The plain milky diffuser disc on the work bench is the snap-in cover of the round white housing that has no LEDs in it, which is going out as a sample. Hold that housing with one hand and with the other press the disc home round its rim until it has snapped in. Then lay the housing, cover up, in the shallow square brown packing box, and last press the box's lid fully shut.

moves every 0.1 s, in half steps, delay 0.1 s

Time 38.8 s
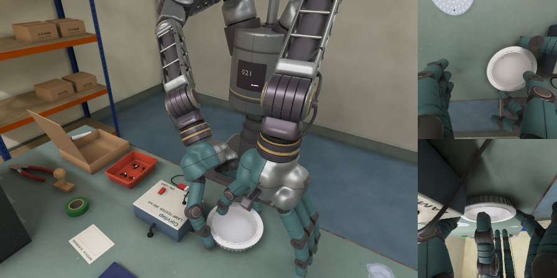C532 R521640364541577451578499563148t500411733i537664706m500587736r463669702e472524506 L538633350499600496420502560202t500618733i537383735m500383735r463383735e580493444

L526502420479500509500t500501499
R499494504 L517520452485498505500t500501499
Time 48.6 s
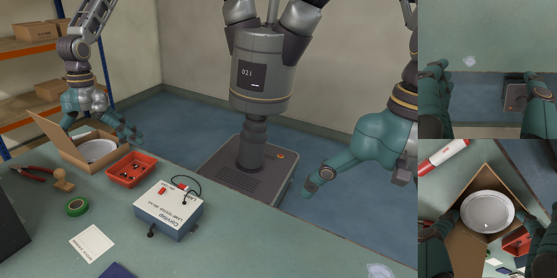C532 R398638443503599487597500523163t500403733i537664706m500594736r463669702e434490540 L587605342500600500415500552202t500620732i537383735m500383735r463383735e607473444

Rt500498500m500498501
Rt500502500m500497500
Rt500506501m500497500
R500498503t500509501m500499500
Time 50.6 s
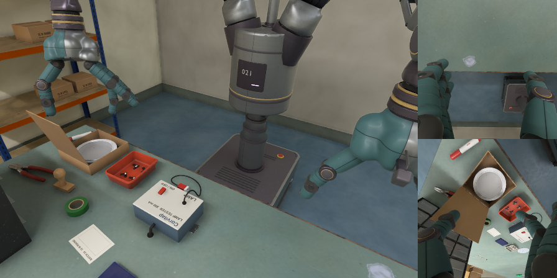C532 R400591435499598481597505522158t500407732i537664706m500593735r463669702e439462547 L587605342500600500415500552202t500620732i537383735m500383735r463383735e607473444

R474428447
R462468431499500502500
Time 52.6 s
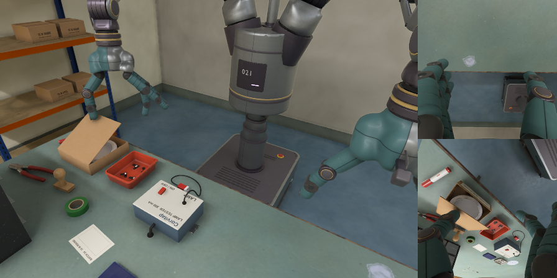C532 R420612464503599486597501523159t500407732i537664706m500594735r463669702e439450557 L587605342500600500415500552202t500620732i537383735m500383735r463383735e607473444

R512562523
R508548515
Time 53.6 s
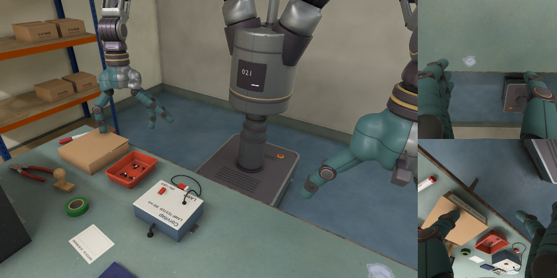C532 R422628468503599486597500523159t500407732i537664706m500594735r463669702e436458554 L587605342500600500415500552202t500620732i537383735m500383735r463383735e607473444

R502508501
R502512501
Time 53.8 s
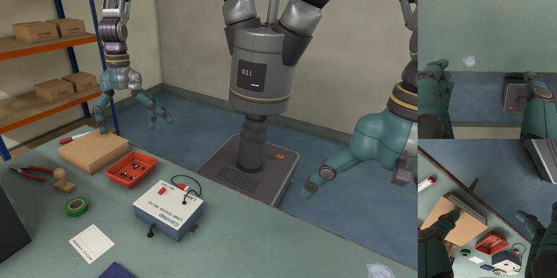C532 R423629468503599486597500523159t500407732i537664706m500594735r463669702e436459553 L587605342500600500415500552202t500620732i537383735m500383735r463383735e607473444

R502512501
Rt500499500
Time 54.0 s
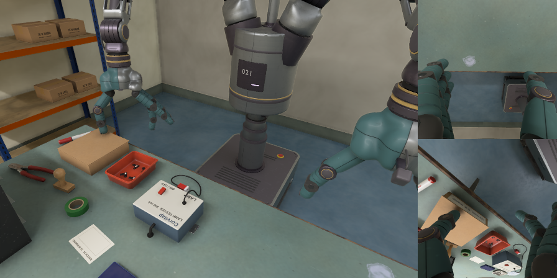C532 R423629468502599486598502522158t500407732i537664706m500594735r463669702e437459552 L587605342500600500415500552202t500620732i537383735m500383735r463383735e607473444

Rt500499500
hold
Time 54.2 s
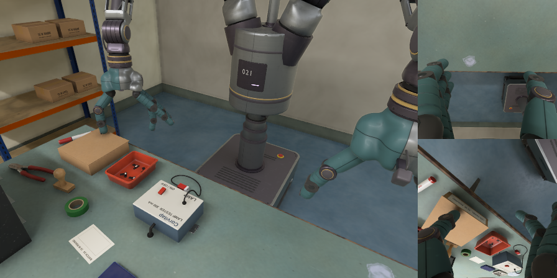C532 R423629468500599486597503522158t500407732i537664706m500594735r463669702e438458552 L587605342500600500415500552202t500620732i537383735m500383735r463383735e607473444

hold
R500496503t500491500m500505500r500495504
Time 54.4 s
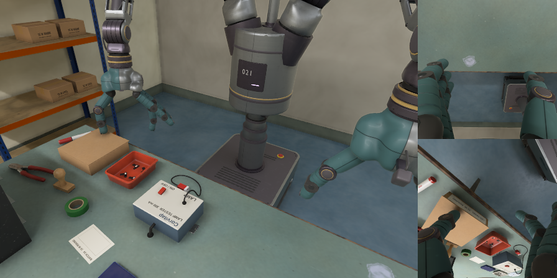C532 R423630468500599486598503522158t500407732i537664706m500594735r463669702e438458551 L587605342500600500415500552202t500620732i537383735m500383735r463383735e607473444

R500480503t500484500m500510500
R500454506t500480499m500515500r500497503
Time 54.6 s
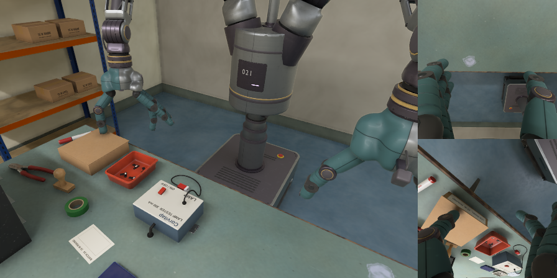C532 R423629468501599486597502522165t500403732i537664706m500596735r463666705e438458551 L587605342500600500415500552202t500620732i537383735m500383735r463383735e607473444

R504428511t500486501m500517500
R512410523t500489501m500513500
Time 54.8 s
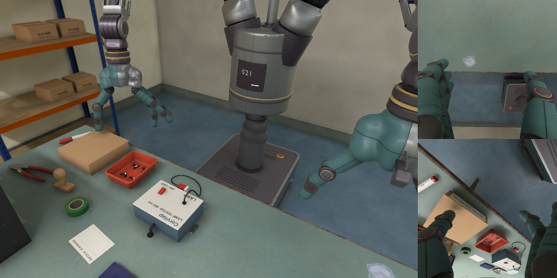C532 R423624469502599486597501523189t500390732i537664706m500607735r463665706e438456554 L587605342500600500415500552202t500620732i537383735m500383735r463383735e607473444

R521406534t500494501
R523414538t500495500 L500496503
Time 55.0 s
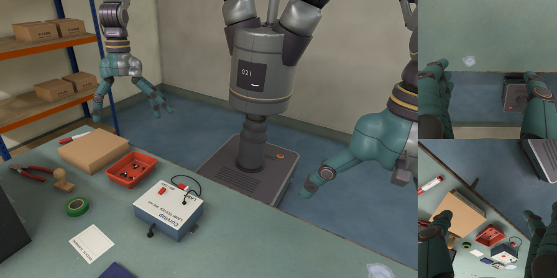C532 R424615471502599486597501523202t500384732i537664706m500616735r463665706e439450558 L587605342500600500415500552202t500620732i537383735m500383735r463383735e607473444

R523428535t500498499
R516450527
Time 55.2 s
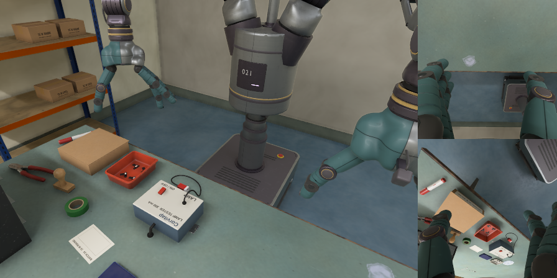C532 R427606475502599485597501523202t500381732i537664706m500617735r463665706e441442564 L587605342500600500415500552202t500620732i537383735m500383735r463383735e607473444

R510468519
R504484511
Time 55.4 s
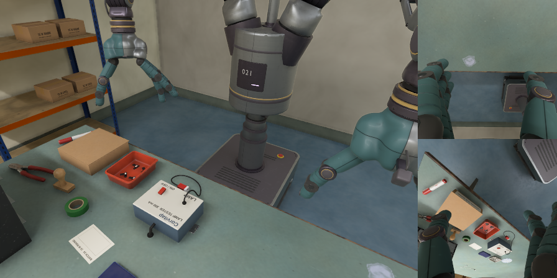C532 R428601477502599485597501523202t500381732i537664706m500617735r463665706e443437567 L587605342500600500415500552202t500620732i537383735m500383735r463383735e607473444

L500496503
hold
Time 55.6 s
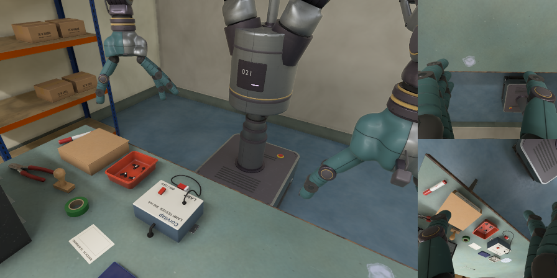C532 R429600478503599486597500523202t500381732i537664706m500617735r463665706e443436569 L587605342500600500415500552202t500620732i537383735m500383735r463383735e607473444

hold
hold
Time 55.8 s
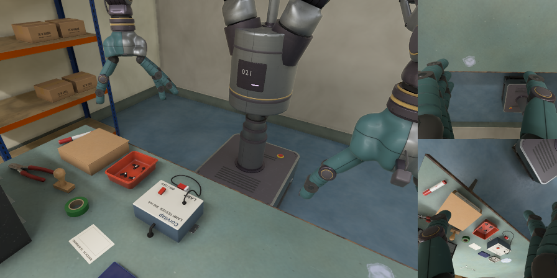C532 R429601478503599486597500523202t500381732i537664706m500617735r463665706e443436569 L587605342500600500415500552202t500620732i537383735m500383735r463383735e607473444

hold
hold
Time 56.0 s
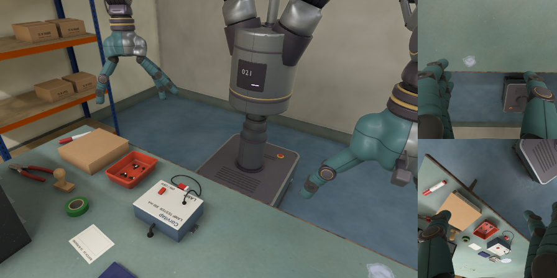C532 R429601478503599486597500523202t500381732i537664706m500617735r463665706e443436569 L587605342500600500415500552202t500620732i537383735m500383735r463383735e607473444

hold
hold
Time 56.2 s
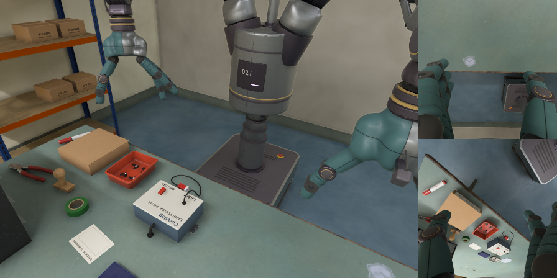C532 R429601478503599486597500523202t500381732i537664706m500617735r463665706e443436569 L587605342500600500415500552202t500620732i537383735m500383735r463383735e607473444

hold
hold
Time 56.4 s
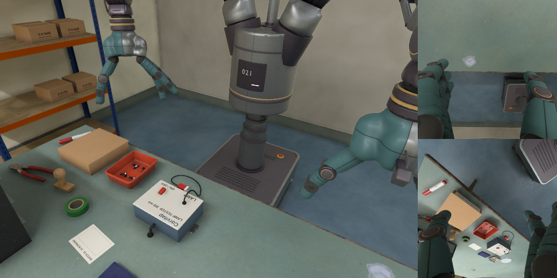C532 R429601478503599486597500523202t500381732i537664706m500617735r463665706e443436569 L587605342500600500415500552202t500620732i537383735m500383735r463383735e607473444

hold
hold
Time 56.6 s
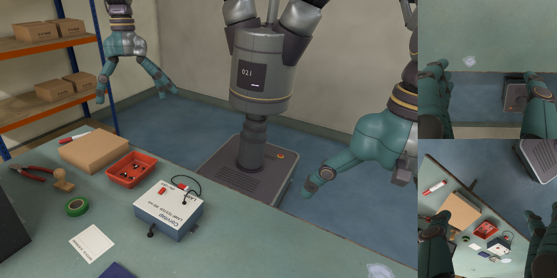C532 R429601478503599486597500523202t500381732i537664706m500617735r463665706e443436569 L587605342500600500415500552202t500620732i537383735m500383735r463383735e607473444

done
